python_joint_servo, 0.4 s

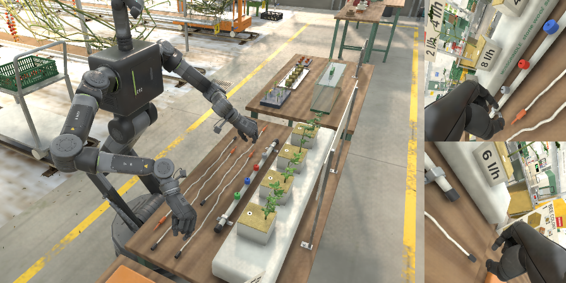R joints 58 63 -73 94 30 -64 38, 527 -452 87, -2 -45 -89, 100 -3 0, 10, tips 15 29 124, 15 64 126, 6 44 74, -10 40 66, -22 39 60. L joints 47 20 -56 98 4 -99 38, 524 143 100, 3 43 -90, -100 2 -2, 10, tips 15 -29 124, 15 -64 126, 6 -44 74, -10 -40 66, -22 -39 60. Torso joints 336. Base. Camera 953 -1012 917, -40 73 -56, 88 47 -1
right.servo_j([1.021, 1.092, -1.272, 1.638, 0.526, -1.115, 0.667])
right.gripper.move(0.010)
right.move_thumb(0.015, 0.029, 0.124)
right.move_index(0.015, 0.064, 0.126)
right.move_middle(0.006, 0.044, 0.074)
right.move_ring(-0.010, 0.040, 0.066)
right.move_little(-0.022, 0.039, 0.060)
left.servo_j([0.817, 0.351, -0.979, 1.705, 0.074, -1.735, 0.664])
left.gripper.move(0.010)
left.move_thumb(0.015, -0.029, 0.124)
left.move_index(0.015, -0.064, 0.126)
left.move_middle(0.006, -0.044, 0.074)
left.move_ring(-0.010, -0.040, 0.066)
left.move_little(-0.022, -0.039, 0.060)
torso.move(0.336)
base.move(0.000, 0.000, 0.000)

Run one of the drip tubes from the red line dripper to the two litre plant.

right.servo_j([1.020, 1.087, -1.273, 1.633, 0.523, -1.113, 0.668])
right.move_thumb(0.016, 0.029, 0.124)
right.move_index(0.015, 0.065, 0.126)
right.move_middle(0.006, 0.044, 0.075)
right.move_little(-0.021, 0.039, 0.060)
left.servo_j([0.828, 0.307, -1.009, 1.621, 0.060, -1.704, 0.645])
left.move_thumb(0.016, -0.029, 0.124)
left.move_index(0.015, -0.065, 0.126)
left.move_middle(0.006, -0.044, 0.075)
left.move_little(-0.021, -0.039, 0.060)
